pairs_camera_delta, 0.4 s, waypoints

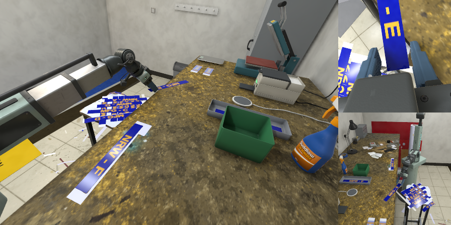R -89 -135 809, 44 43 79, 59 52 -62, 46. Camera 1385, 10 -81 -58

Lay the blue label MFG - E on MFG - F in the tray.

position x=-5 y=-1 z=+8 rotation rx=-0.2 ry=+1.5 rz=+1.1 grip=-5
